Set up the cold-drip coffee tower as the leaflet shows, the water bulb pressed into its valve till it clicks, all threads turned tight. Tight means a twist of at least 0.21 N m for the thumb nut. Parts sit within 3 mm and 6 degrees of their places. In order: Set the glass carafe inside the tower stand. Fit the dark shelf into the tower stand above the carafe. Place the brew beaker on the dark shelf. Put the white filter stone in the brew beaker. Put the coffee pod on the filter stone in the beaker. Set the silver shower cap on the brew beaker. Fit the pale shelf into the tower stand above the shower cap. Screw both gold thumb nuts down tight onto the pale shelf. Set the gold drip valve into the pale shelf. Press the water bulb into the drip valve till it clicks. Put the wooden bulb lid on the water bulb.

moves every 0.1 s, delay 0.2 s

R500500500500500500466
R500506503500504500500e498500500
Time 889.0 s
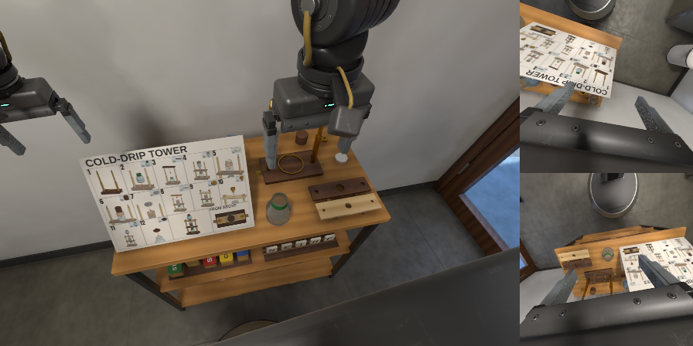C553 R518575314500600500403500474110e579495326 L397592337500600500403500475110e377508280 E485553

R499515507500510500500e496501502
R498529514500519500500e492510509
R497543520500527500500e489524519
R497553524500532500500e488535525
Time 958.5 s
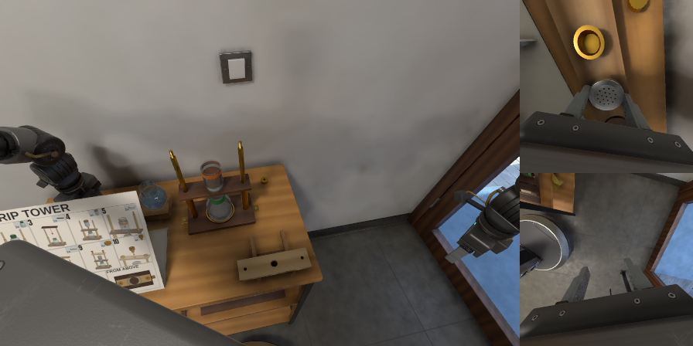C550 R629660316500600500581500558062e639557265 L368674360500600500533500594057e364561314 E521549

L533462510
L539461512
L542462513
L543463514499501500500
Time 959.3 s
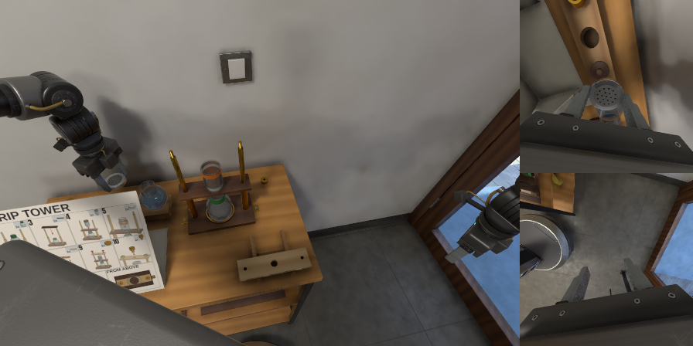C550 R629660316500600500581500558062e639557265 L395646368500600500534500594057e367553318 E521549

L550474512e529480527
L551474513e533475528
L550475512e533475525
L551475512e535479524
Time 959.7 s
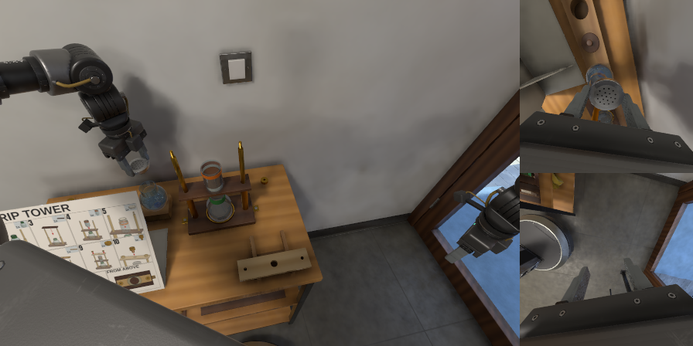C550 R629660316500600500581500558062e639557265 L417634374500600500535500594057e379545331 E521549

L551476511e538475522
L551476509e539476520
L551477506e540480518
L552479499e537481514
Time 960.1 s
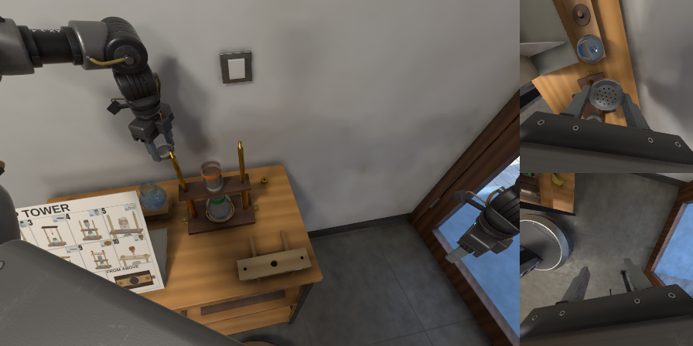C550 R629660316500600500581500558062e639557265 L438624378500600500535500594057e395535340 E521549

L552481488500498500500e534479510
L547487477e527484507
L540497466e520494506
L529504466e511499504
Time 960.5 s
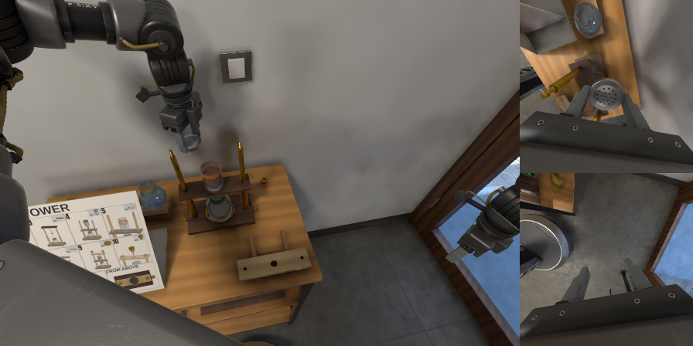C550 R629660316500600500581500558062e639557265 L456617375499600500533500594057e406529343 E521549

L518506473
L509504485
L504503493
L502501497
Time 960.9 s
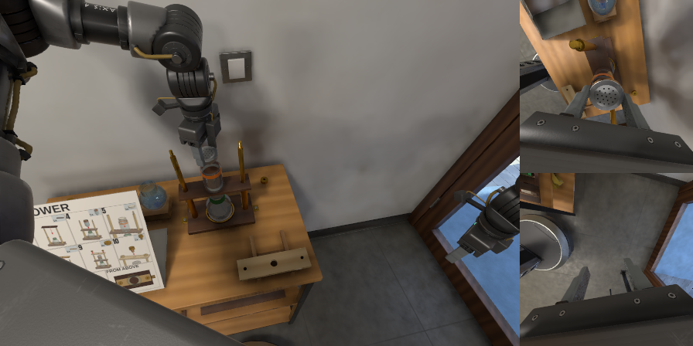C550 R629659316500600500581500558062e639557265 L467618363499600500533500594057e412528346 E521549

hold
hold
hold
L499505500
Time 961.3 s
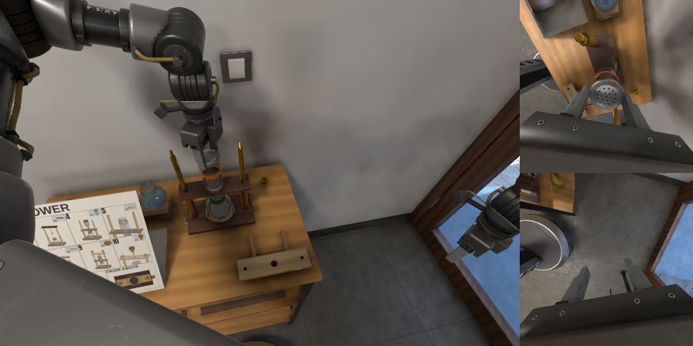C550 R629659316500600500581500558062e639557265 L467618362500600500533500594057e413528346 E521549

L499510500
L499513500
L500513500
L500512500
L500510500
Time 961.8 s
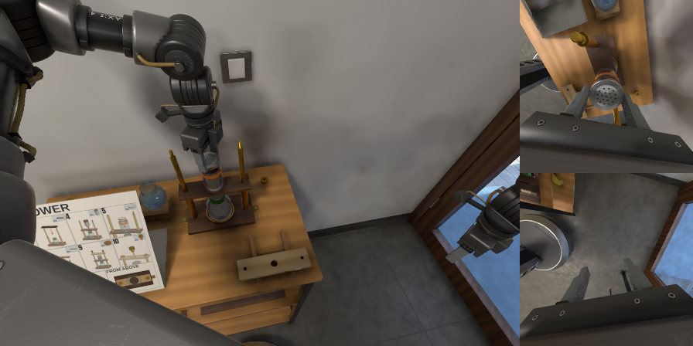C550 R629659316500600500581500558062e639557265 L467622362500600500533500594057e413530346 E521549

L500505500
hold
hold
L500501499500500500521
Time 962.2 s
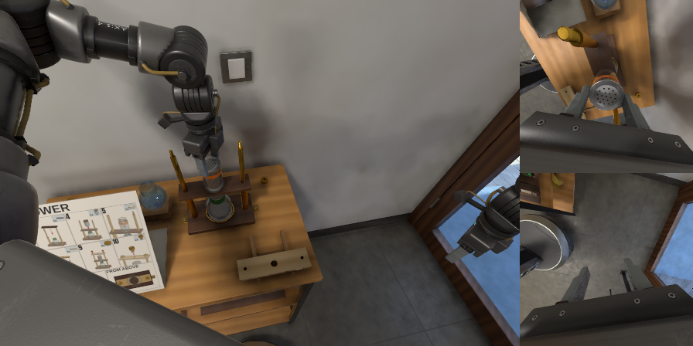C550 R629659316500600500581500558062e639557265 L467626362500600500533500594057e413532347 E521549

hold
hold
hold
hold
hold
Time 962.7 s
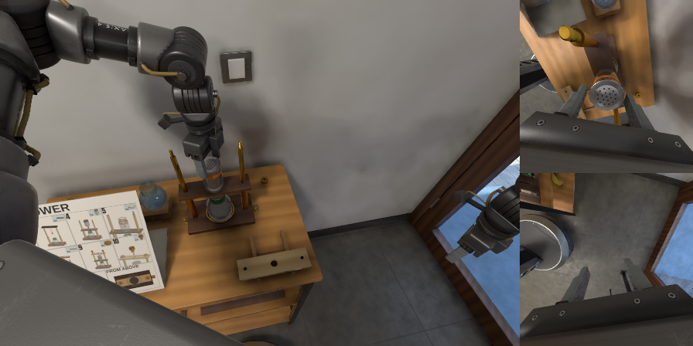C550 R629659316500600500581500558062e639557265 L467626362500600500533500594073e413533347 E521549

L500498500
L500492500
L501485498
L505480489500499500500
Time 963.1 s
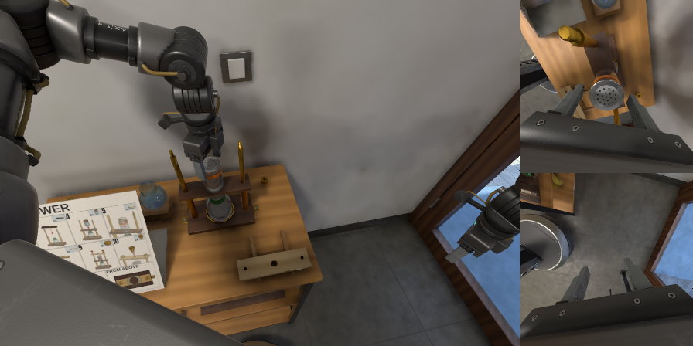C550 R629659316500600500581500558062e639557265 L467625362500600500533500594078e413532347 E521549

L510480479500498500500
L519485467500497500500
L525494460500496500500e521490503
L530510461500495500500
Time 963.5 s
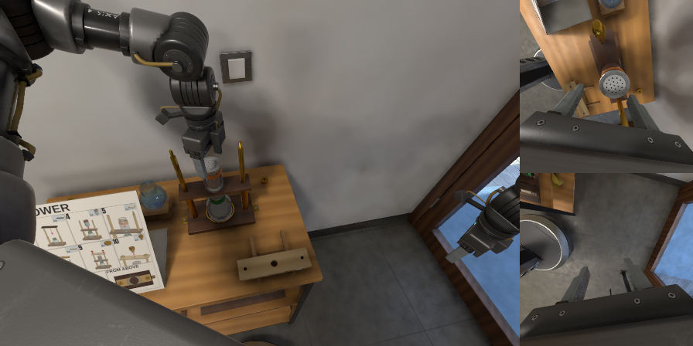C550 R629659316500600500581500558062e639557265 L471618355500600500531500595078e415528346 E521549

L531525466499493500500
L531536471499491500500
L529541475499490500500
L528543476500490499500
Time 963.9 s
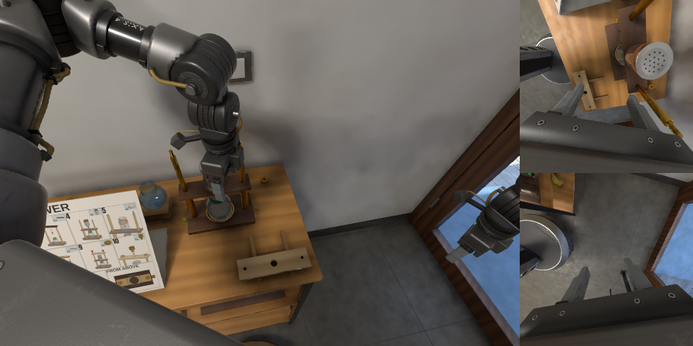C550 R629659316500600500581500558062e639557265 L481623342500600500523500597078e424529349 E521549

L527544476500489499500
L527543477500488499500e540536503
Re500501500 L527544477500488500500e541536500
Re500501501 L526544478500489500500e540537497
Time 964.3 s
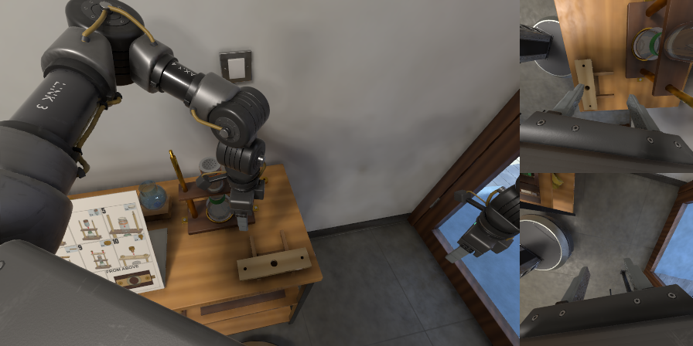C550 R629659316500600500581500558062e639557265 L494643331500600500506500600078e445546353 E521549

L526544478500489500500
L526543479500489499500
L524540480500490499500
L518530485501492499500
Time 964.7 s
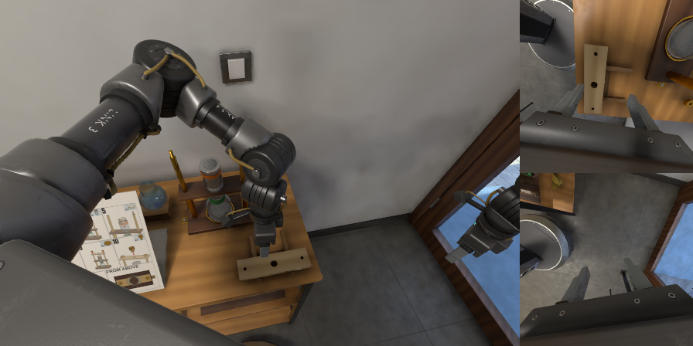C550 R629660316500600500581500558062e639557265 L504661322499600500490500600078e460562351 E521549

L512519490501495500500
L506509495
L502504498500499500500
L500501499
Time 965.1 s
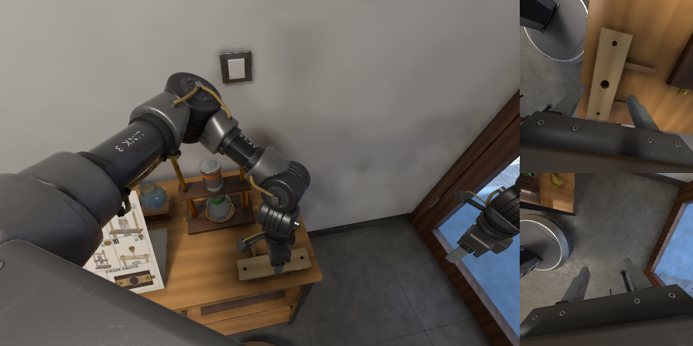C550 R629660316500600500581500558062e639557265 L510670317499600500482500598078e467570348 E521549

hold
hold
L500509500
L500519500
L500525500e500517496
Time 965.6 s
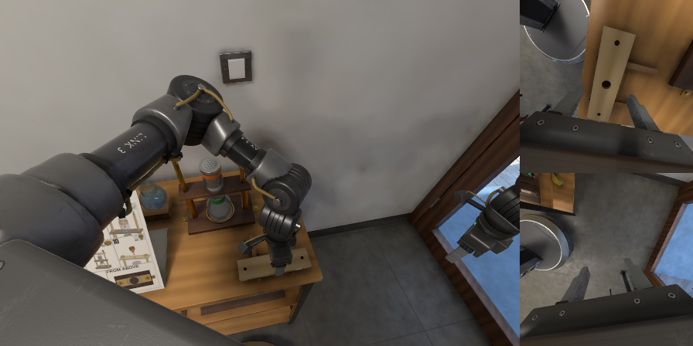C550 R629660316500600500581500558062e639557265 L510671317500600500482500598078e468571347 E521549

L499526500e500516496
L500522500500500499500e500514496
L500516500
L500508500
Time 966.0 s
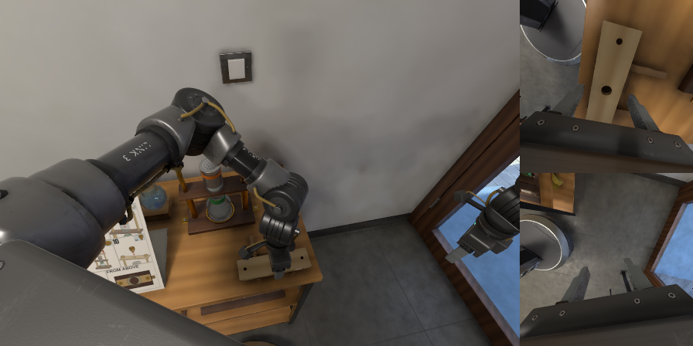C550 R629660316500600500581500558062e639557265 L510680317500600500482500598078e468577346 E521549

L499504499
L500501500
hold
L500500500
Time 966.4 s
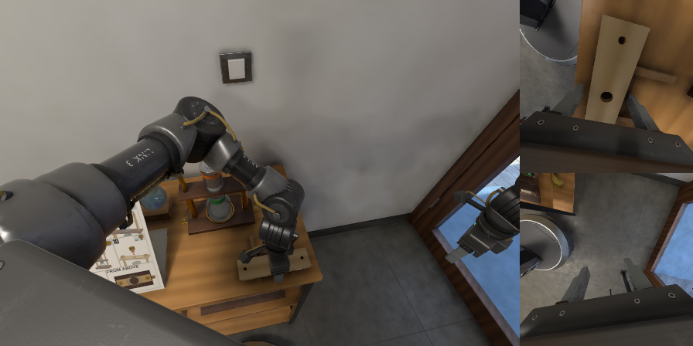C550 R629660316500600500581500558062e639557265 L510684317500600500482500598078e468580345 E521549

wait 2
L500500500500500500460
L500500500500500500460
L500500500500500500460
L500500500500500500460
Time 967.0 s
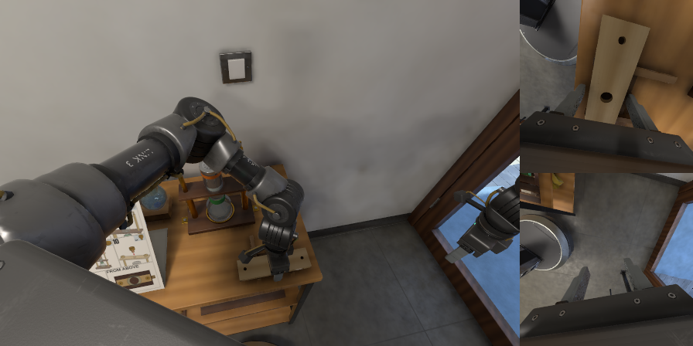C550 R629660316500600500581500558062e639557265 L510684317500600500482500598066e468580345 E521549

L500500500500500500490
L500500500500500500490
L500496500500500500490
L500488500
L497476502
L490465505
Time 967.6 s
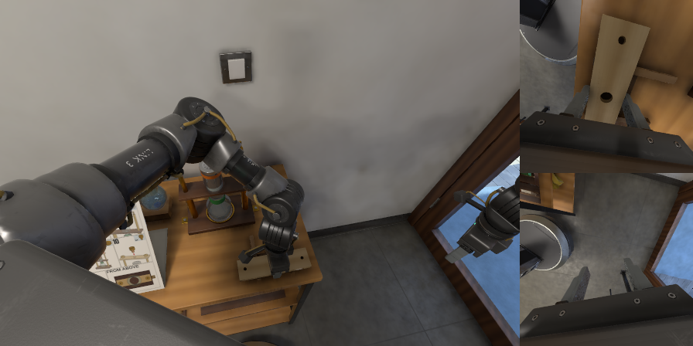C550 R629660316500600500581500558062e639557265 L510683317500600500482500598057e467579345 E521549

L484456509
L480452512e478459513
L477452514e475457511
L475453515e472458508
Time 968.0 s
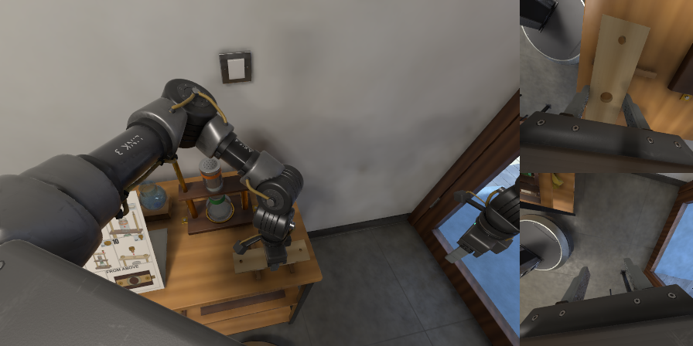C550 R629660316500600500581500558062e639557265 L506669320501600500482500598057e461567350 E521549

L475453515
L475453514
L475452515
L475453515
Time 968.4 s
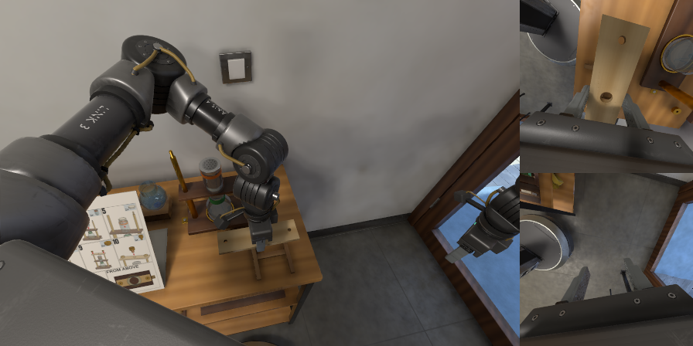C550 R629660316500600500581500558062e639557265 L496650326501600500482500598057e448550353 E521549

L475453515
L474454515e463461491
L475453515e462461488
L475453515e465455483
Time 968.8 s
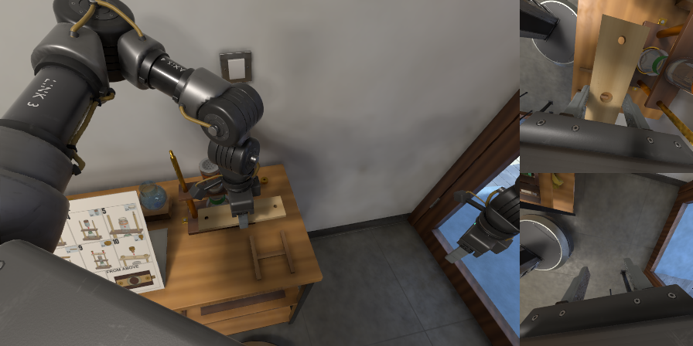C550 R629660316500600500581500558062e639557265 L486631332501600500482500598057e432534351 E521549

L475454515e467458480
L476455515e466466480
L480463512e473477483
L486474508e483482487
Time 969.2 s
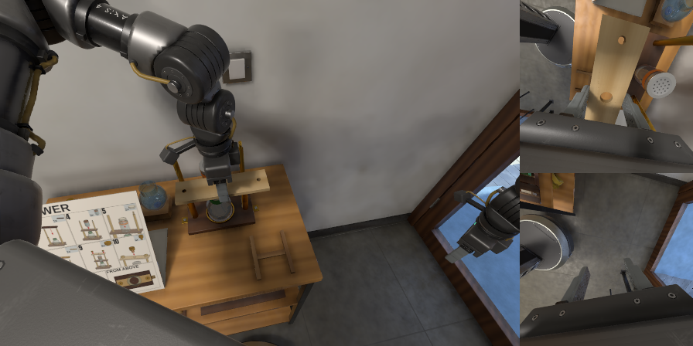C550 R629660316500600500581500558062e639557265 L477614337501600500482500598057e421521346 E521549

L492485505e493484490
L497493503e499487493
hold
L500499500
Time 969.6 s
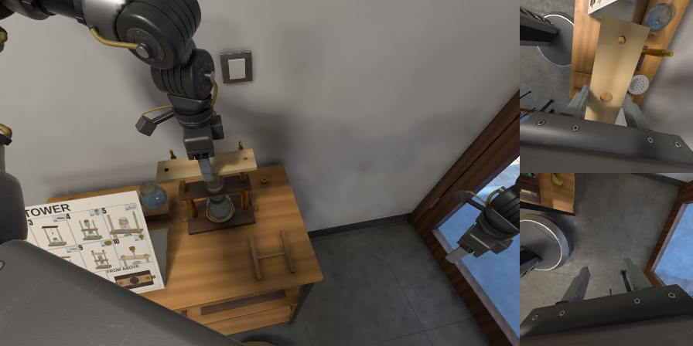C550 R629660316500600500581500558062e639557265 L471602341500600500482500598057e413512340 E521549

L500499500500499500500
hold
hold
L498500509
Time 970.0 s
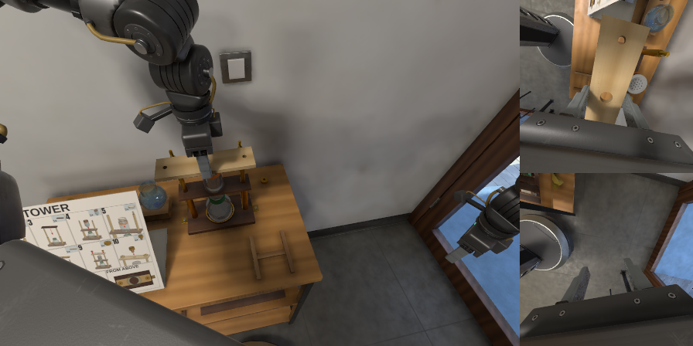C550 R629660316500600500581500558062e639557265 L471602341500600500481500598057e413511339 E521549

L496500519
L493501530
L492502536
L492502534
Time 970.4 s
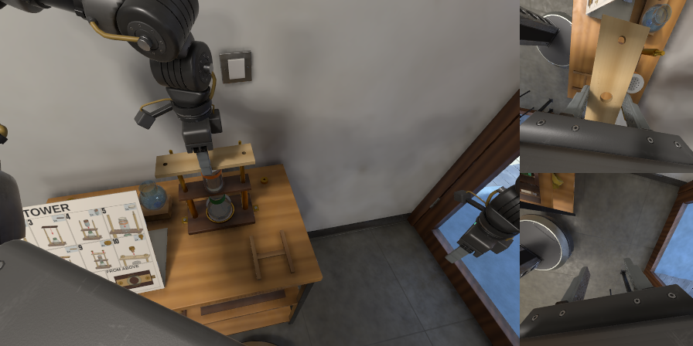C550 R629660316500600500581500558062e639557265 L470602347500600500481500598057e412513340 E521549

L494503529
L496504521
L497506515
L498509508
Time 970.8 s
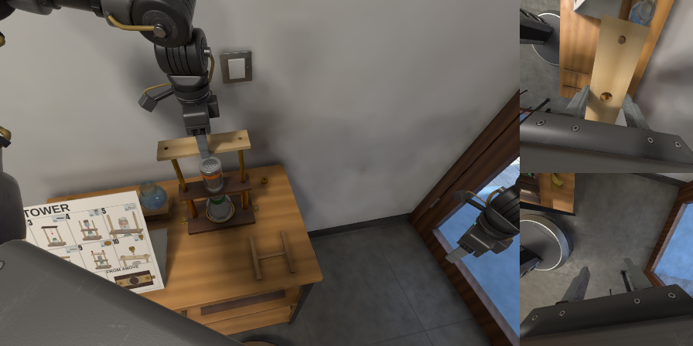C550 R629660316500600500581500558062e639557265 L467603359500600499481501598057e412515341 E521549

L499511503e503503502
L500511500
L500508499
L500505499
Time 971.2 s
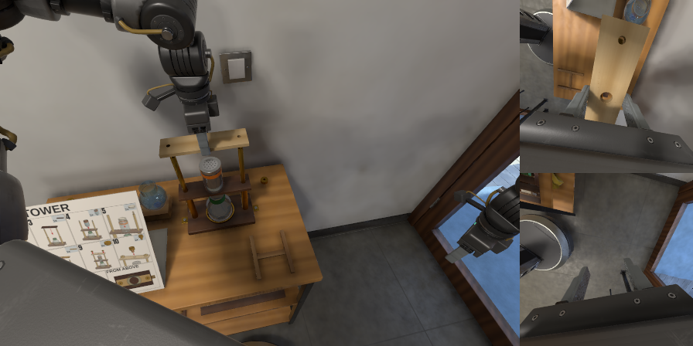C550 R629660316500600500581500558062e639557265 L467607362500600500481500598057e413517342 E521549

hold
hold
hold
L500504500
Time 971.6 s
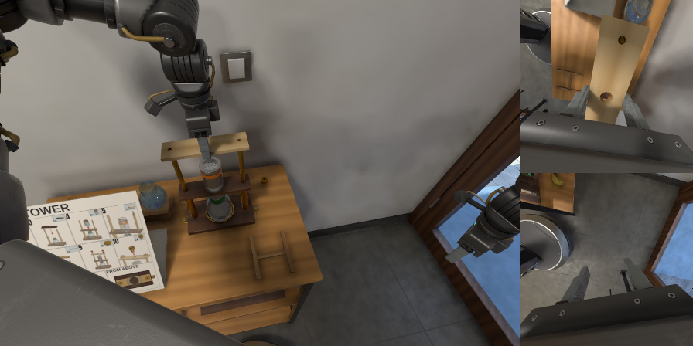C550 R629659316500600500581500558062e639557265 L467609362500600500481500598057e413518342 E521549

L500508500
L500510500
L500509500
L500506499
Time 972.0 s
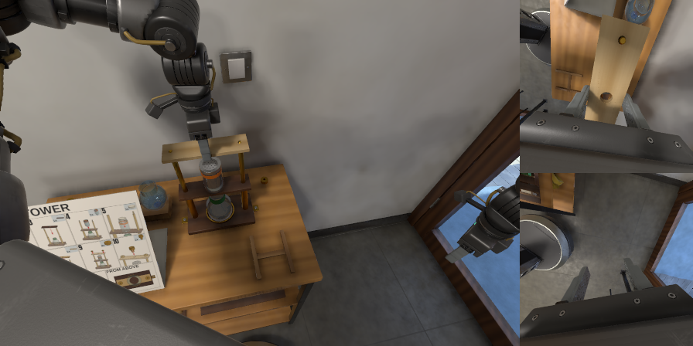C550 R629659316500600500581500558062e639557265 L467611362500600500481500598057e413519343 E521549

hold
hold
L500501500500500500515
hold
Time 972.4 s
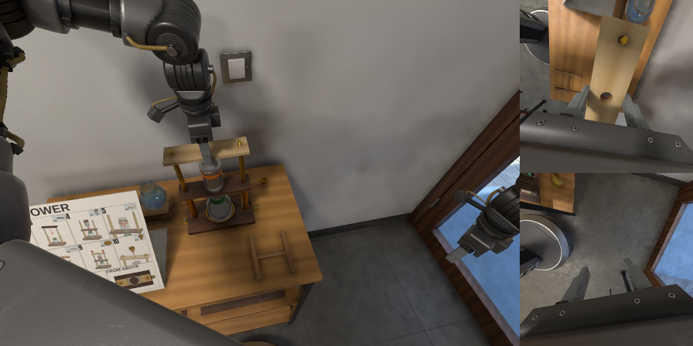C550 R629659316500600500581500558062e639557265 L467613362500600500481500598057e413520343 E521549

hold
L500500500
L500495500
L500488499
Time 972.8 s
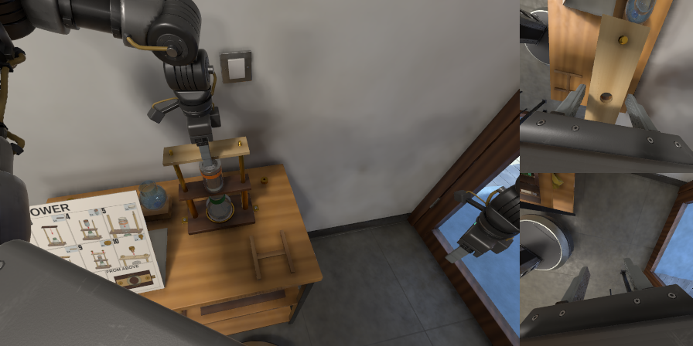C550 R629660316500600500581500558062e639557265 L467613362500600500481500598072e413521343 E521549

L495482499500501500500
L486479498
L473479496500501500500
L459482494500502500500
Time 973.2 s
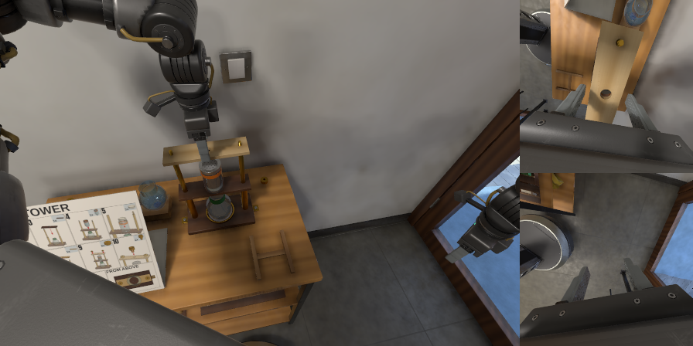C550 R629660316500600500581500558062e639557265 L464607362500600500482500598072e410517341 E521549

L448488495e456498477
L443495496499502500500
L445505499499499500500
L448517502500496501500
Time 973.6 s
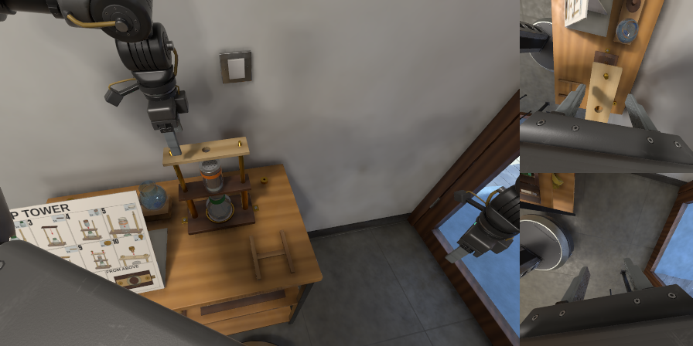C550 R629660316500600500581500558062e639557265 L446602360501600500484500599072e393517333 E521549

L452528506500491501500
L457536508500486501500
L459540508500482501500e480525491
L460541507500481501500e481523490
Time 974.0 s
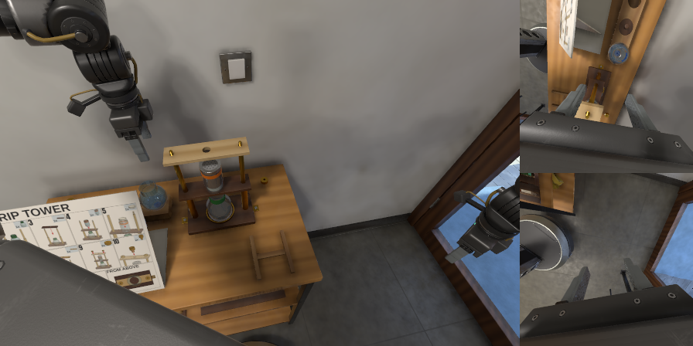C550 R629660316500600500581500558062e639557265 L426611362500600500473500596072e379527327 E521549

L458539506500480500500
L457536504501479500500e478530485
L454534502501479500500e480529484
L453533501501479500500e480529482
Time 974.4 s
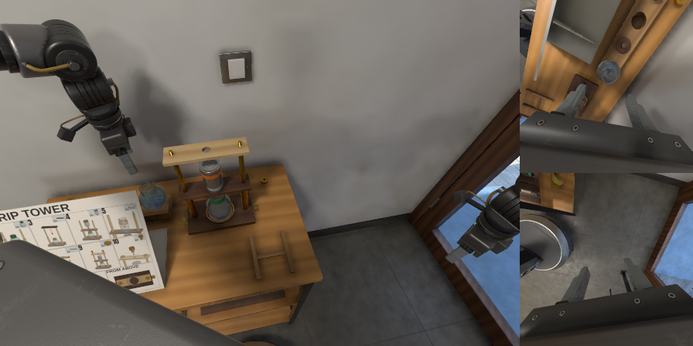C550 R629660316500600500581500558062e639557265 L411626365500600499451501587072e374535324 E521549

L452532501500479500500e484525484
L451532500500479501500e487523486
L452531500500479501500e488521487
L452530500501479500500
